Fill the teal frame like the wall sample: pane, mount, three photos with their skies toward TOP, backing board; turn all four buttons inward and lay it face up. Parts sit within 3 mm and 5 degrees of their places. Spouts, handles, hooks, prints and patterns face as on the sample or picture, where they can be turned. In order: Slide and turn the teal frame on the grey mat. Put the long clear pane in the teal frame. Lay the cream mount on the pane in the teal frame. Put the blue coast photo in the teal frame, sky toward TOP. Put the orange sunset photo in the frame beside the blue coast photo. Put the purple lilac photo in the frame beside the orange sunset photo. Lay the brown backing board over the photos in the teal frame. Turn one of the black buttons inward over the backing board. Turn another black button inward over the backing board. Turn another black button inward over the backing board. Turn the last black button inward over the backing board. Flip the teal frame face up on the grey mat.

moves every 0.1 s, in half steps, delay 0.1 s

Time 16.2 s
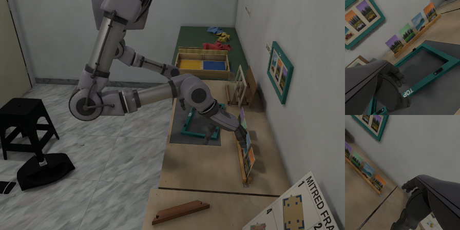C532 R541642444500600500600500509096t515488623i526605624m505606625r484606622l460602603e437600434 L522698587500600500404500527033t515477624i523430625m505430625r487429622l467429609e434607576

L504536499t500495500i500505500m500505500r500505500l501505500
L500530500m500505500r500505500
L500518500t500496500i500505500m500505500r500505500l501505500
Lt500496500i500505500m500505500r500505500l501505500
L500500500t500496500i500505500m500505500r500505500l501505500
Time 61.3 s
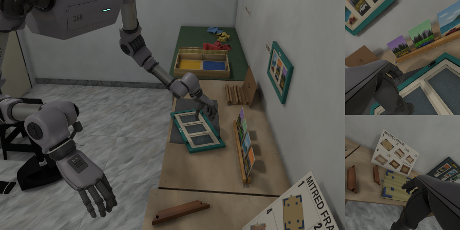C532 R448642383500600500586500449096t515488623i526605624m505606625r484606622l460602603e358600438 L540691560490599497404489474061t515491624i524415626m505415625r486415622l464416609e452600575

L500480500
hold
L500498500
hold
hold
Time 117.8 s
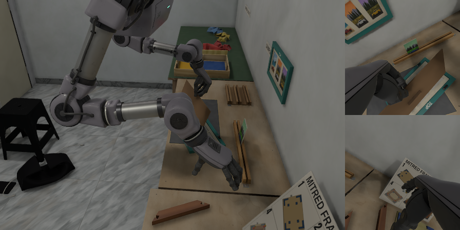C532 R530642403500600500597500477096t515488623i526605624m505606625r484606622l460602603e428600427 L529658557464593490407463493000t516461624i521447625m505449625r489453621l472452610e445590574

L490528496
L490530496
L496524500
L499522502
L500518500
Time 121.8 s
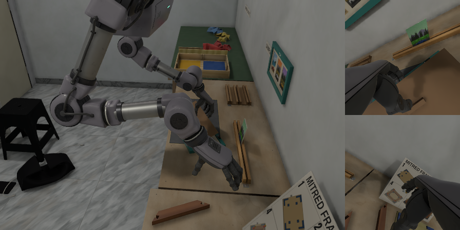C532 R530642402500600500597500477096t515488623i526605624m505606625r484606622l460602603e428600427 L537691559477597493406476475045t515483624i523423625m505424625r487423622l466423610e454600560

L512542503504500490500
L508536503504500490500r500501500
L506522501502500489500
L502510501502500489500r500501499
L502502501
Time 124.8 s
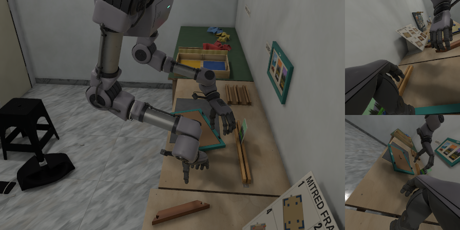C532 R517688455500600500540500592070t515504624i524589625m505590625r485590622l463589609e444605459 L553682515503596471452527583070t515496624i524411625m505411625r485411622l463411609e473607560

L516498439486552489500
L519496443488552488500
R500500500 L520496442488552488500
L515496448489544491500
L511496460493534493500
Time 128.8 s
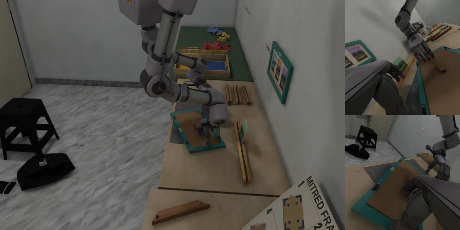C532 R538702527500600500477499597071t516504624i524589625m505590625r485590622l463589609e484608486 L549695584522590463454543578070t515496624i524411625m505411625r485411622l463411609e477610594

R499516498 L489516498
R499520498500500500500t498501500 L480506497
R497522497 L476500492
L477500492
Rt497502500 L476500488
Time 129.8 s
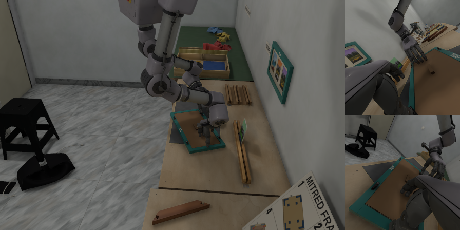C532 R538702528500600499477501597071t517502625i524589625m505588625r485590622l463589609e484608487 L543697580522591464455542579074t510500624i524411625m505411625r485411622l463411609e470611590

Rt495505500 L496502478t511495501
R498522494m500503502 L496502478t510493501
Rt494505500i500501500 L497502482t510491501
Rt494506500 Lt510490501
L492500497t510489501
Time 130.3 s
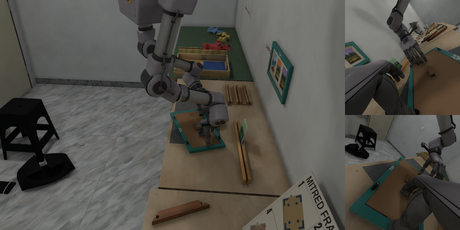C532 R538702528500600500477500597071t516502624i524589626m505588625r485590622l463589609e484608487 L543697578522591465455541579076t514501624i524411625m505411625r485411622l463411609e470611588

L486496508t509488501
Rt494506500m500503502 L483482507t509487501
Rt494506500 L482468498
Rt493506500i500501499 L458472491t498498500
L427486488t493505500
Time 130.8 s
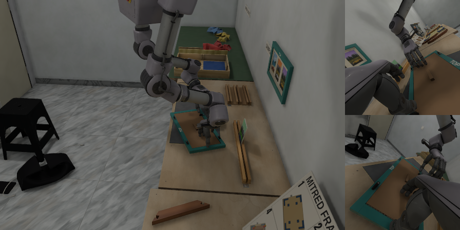C532 R538702527500600500478500598071t516504624i524590626m505590625r485590622l463589609e484608487 L538692578521591464454542578063t523489625i524411625m505411625r485411622l463411609e462611587

Rt493506500i500500499 L403496482t493507499
Ri500499500 L396498481
L396500481t498503500
Rt498505500 L400502481
Rt500504500 L416510483
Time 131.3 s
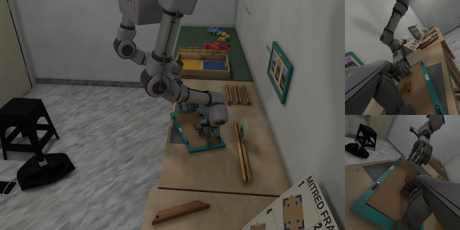C532 R538702527500600500477500597069t510506624i524589625m505590625r485590622l463589609e484608487 L511691573521591464454542578071t515496624i524411625m505411625r485411622l463411609e438607582

Rt501504500 L437516488
Rt502503500 L466526494
Rt503503501 L489530500
Rt504503501 L511520506
Rt504503501 L518506508
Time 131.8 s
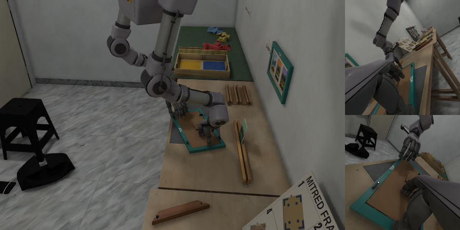C532 R538702527501600500477500597069t511505624i524589625m505590625r485590622l463589609e484608487 L504697572522591463454542578071t515496625i524411625m505411625r485411622l463411609e436606583

Rt505502501 L522500506
Rt506502501 L526500505
L529500502t495498499
Rt507502501 L530498499t493497499
L525500492
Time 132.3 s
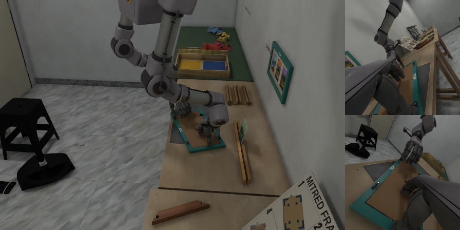C532 R538702528501600500476500597069t512505624i524589625m505589625r485590622l463589609e484608487 L509697573521591464454542578074t520500624i524411625m505411625r485411622l463411609e440608583

Rt508502501 L523500489t492494500
L519498484t492494500
Rt507503501 L517498483t491493500
L512500482t492492500
L513500484t493490500
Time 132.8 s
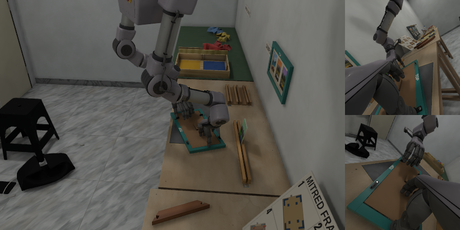C532 R539702528501600500476500597071t515503624i524589625m505590625r485590622l463589609e484608487 L511697570520591464454541578075t516501624i524411625m505411625r485411622l463411609e442608580

Rt506504501 L511500485t493489500
L511498489t494488500
Rt506505501 L509496501t495486500
L507494512t496485500
L505484513t497485500
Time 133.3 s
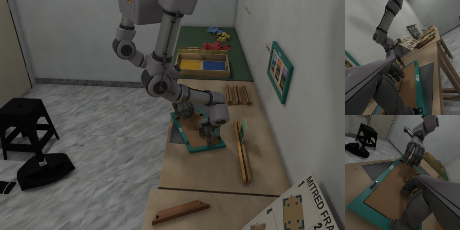C532 R539702528501600500476500597071t515504625i524589625m505591625r485590622l463589609e484608487 L512697571521591464454542578071t511496624i524411625m505411625r485411622l463411609e442608581

L500476504
L497476499t503501501
Rm500500501 L497478499t505508501
Rm500499501 L497486499t505509500
Rt506503500
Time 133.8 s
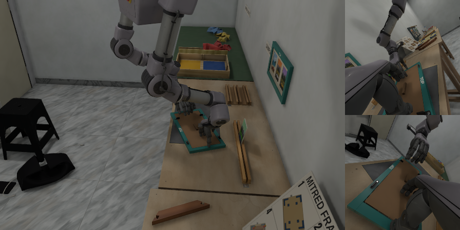C532 R539702528501600500476500597070t515505625i524589625m505591625r485590622l463589609e484608487 L512691571521591464454542578068t514493625i524411625m505411625r485411622l463411609e439607580

hold
Rt505503500m500498502 Lt500501500
hold
hold
Rt505503500m500497501 L496502500
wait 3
R489504494t505503501i500501500r500501500l500501500 L506506515511506506500
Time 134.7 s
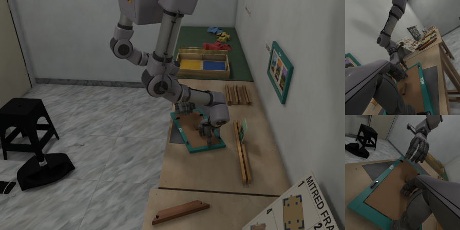C532 R539702528501600500476500597071t515504624i524589625m505591625r485590622l463589609e485608487 L512691571521591463454542578070t515496624i524411625m505411625r485411622l463411609e439607580

R491488493t505504501i500500501r500499500 L518512529524514512500
R505468502505506502500t501502501m500497501r500499500 L531514541536520514500
R528456517513508501500t497498500i500499500m500500499r500499500 L536518548541522516500
R548466530525512503500t496497500m500501499 L537522550539522517500
R566480543536518505500t496498499m500502499r500501500 L532528543534520517500
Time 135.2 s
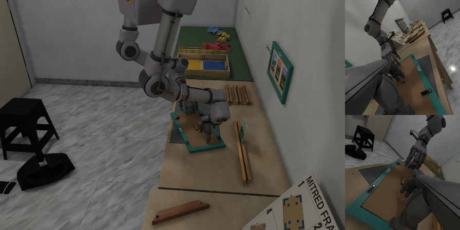C532 R541696530499600507480493598067t518506625i524589626m505588626r485589622l463589609e485608484 L518695582507599487464515592070t515496624i524411625m505411625r485411622l463411609e452610577

R575486548541522506500 L520532524523512510500
R572488547540520504500 L506534509
R558500538534516504500 L496528501
R543512528525512503500 L501520502
R523522515513508501500 L500518500
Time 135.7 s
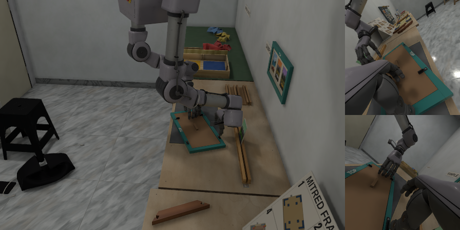C532 R558693542499592539497461592069t515505624i524589625m505590625r485590622l463589609e503611480 L521702587500600500470500595070t516496624i524411625m505410625r485411622l463411609e460610577

R504526505504504500500 L497522499
R488520496 L496522500
R482508492
R477500490 L496522500t497499501m500500502
R476500494 Lt497498501
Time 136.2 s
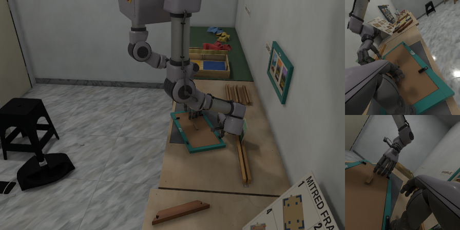C532 R558697543500591542500458591069t514505624i524589625m505590625r485590622l463589609e504611480 L521702587500600501470499595071t517497624i524411625m505411624r485411622l463411609e460610577

R473500498t503498501 Lt496498501i500500501m500499502
R472500500t505498501 Lm500499502
R472502506t507498501
R476502509t508499501 Lt495498500
R478502515t509500500
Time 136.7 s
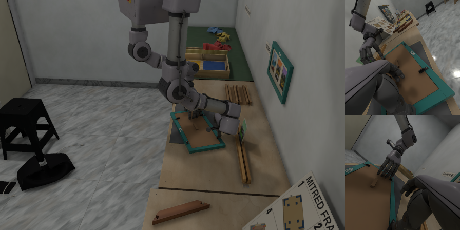C532 R554697544501591542499458591072t510502624i524589625m505590625r485590622l463589609e499611481 L521702587500600500470500595071t517497625i524411626m505411625r485411622l463411609e460610577

R481504516t510502501 Lt494497500m500498502
R484504515t511505501
R485502512t511507501
R487502511t512509501 Lt493496499i500499499
Rt511510501 Lm500497501
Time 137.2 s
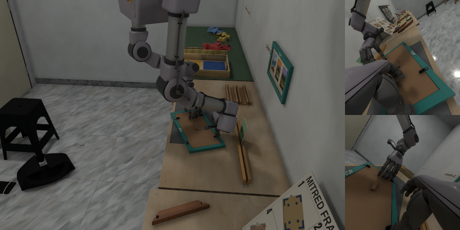C532 R552697546501591541498459591076t512498624i524589625m505590625r485590622l463589609e498611483 L521702587500600500470500595071t517497625i524412626m505412625r485411622l463411609e460610577

R490500497t511512501 Lt493495499
R492496484t511513501 Li500499500m500496502
R490482485t510513501
R484466491
R458472486t498501500 Lt497496501
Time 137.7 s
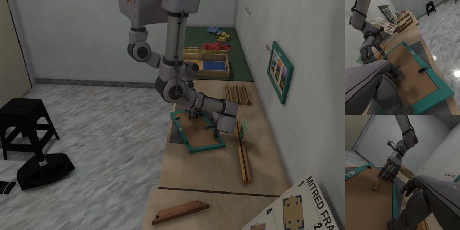C532 R551694544500591542499458591064t523510625i524589625m505590625r485590622l463589609e494610480 L521702587500600500470500595071t513496624i524410625m505410625r485411622l463411609e460610577

R430486474t493495500
R410496467t492494500 Lt498496501i500501500
R402500463t495495500 Lt498497501
R400502464 Lt499497501
R401502466 Lm500498503
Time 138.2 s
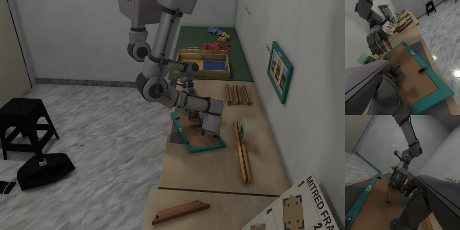C532 R530691537500591542500458591069t516505625i524589625m505590625r485590622l463589609e475603472 L521702587500600501470499595070t513495624i524411625m505410625r485411622l463411609e460610577

R418508472
R439516477 Lt499497500
R469526486 Lt500497500
R491530495
R513520501 Lm500497502
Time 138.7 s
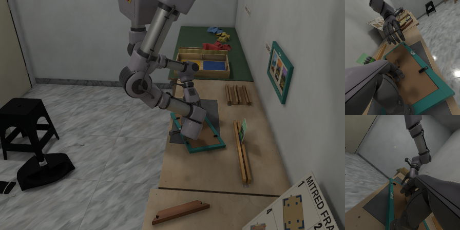C532 R514695531500591542500458591070t516504625i524589625m505590625r485590622l463589609e470600470 L521702587501600500470500595070t514496625i524411625m505411626r485411622l463411609e460610577

R520508503
R523500504 Lt500498500
R524500506
R526500511t495501499 Lt501498500
R526500516t493502499
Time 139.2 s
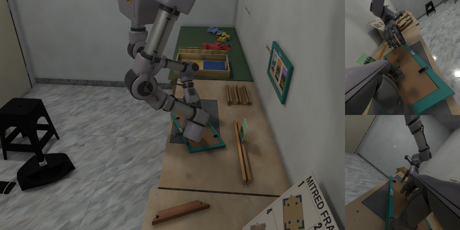C532 R518697532499591542500458591071t520503625i524589625m505590625r485590622l463589609e473602471 L521702587501600500470500595070t514496624i524411625m505411625r485411622l463411609e460610577

R520500518t492503499
R514498520t491505500
R511498522t490506500 Lm500496501
R507498523 Lt502497501
R506500521t491509500
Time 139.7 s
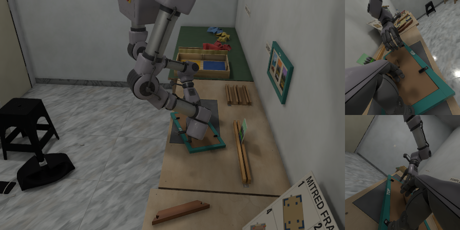C532 R520697536499591541500459591075t517499624i524589625m505590625r485590622l463589609e474603474 L521702587501600500470500596070t514496624i524411625m505411625r485411622l463411609e460610577

R506500521t492510500 Lm500496502
R505500519t493512500 Lt502496501
R506500515t494513500 Lm500495502
R511498502t494514500
R516494492t495515500
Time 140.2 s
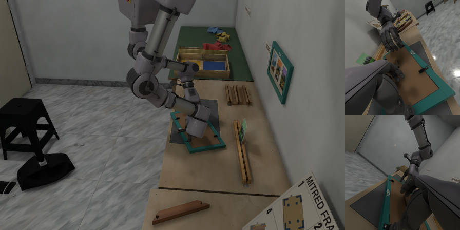C532 R520697537499591540500460591076t514498624i524589625m505590625r485590622l463589609e474603475 L522702587501600501470499596070t514497624i524411625m505411625r485411622l463411609e460610577

R513486490t497515500 Lt503496501m500495502
R505476496t500511500
R499474498t504499501
R497476499t505492501
R499486498t505491500 Lt502498500
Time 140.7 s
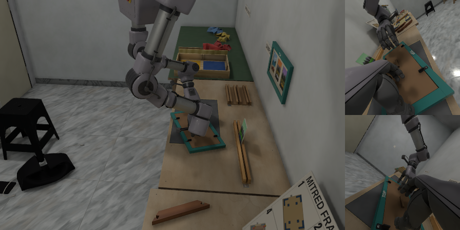C532 R522692536500591542500458591062t511512624i524589625m505590625r485590622l463589609e471602473 L521702588500600501471499596069t515495625i524411625m505410625r485411622l463411609e460610577

hold
Lt503499500
Rt500499500
hold
Lm500497502
hold
R499502496
hold
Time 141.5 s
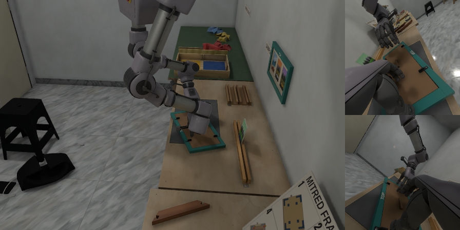C532 R522691536500591542500458591070t515504624i524589625m505590625r485590622l463589609e471602473 L522702587501600501471500596070t515495624i524411625m505410625r485411622l463411609e460610577

hold
Lt503499500
hold
R499500492500498496500 L493512498t503502500i500497500m500493502r500497500l500498500
R498500477502496489500 L493494498t503502501
R496502463505492479500 L487476499496498495500t502500501i500501500m500496502r500500499l500501500
R496504450505488470500 L477462501492500484500t498499500i500502500m500502500r500502500
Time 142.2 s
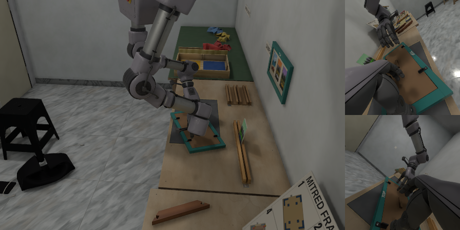C532 R522691532506590544493457590070t515504624i524589625m505590625r485590622l463589609e471601468 L520700587502600499470501596076t518497625i525409625m505404627r485409622l463411609e457610577

R495504444507488463500 L460464507486502471500m500505499
R494504440507488463500 L443480509480504459500m500505498
R496508441507488463500 L435488510475506452500t499500500
R495514448506488466500 L436490512476506449500l499496499
R498518462505490474500 L442496510477504453500
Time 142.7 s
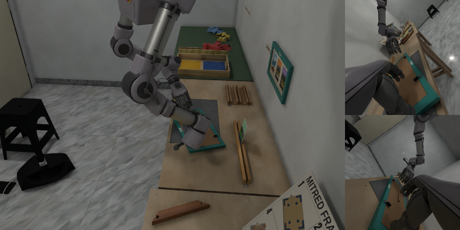C532 R521692517529581551469458585070t515504624i524589625m505590625r485590622l463589609e474597454 L508694589536591482479527594071t515496625i524410625m505411625r485411622l464414610e434606589

R500524478503494486500 L447508508479504457500
R502528495502498493500 L464518508483502468500
R500528500 L484528504
R500528500 L497534499498500494500
R500526500 L500534496
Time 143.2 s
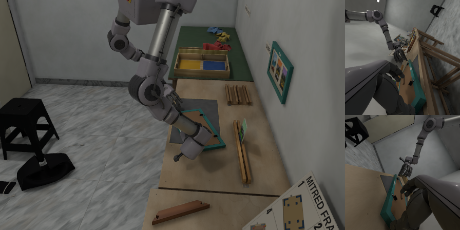C532 R521699514534578553464459584070t515504624i524589625m505590625r485590622l463589609e479600455 L501698589556578472489541590070t515496625i524410625m505411625r485411622l463411609e434605599

R498518507 L502526493
R496508512 L503512490
R497502514 L503504486
R497502514 L503500486
R496502512 L502500489
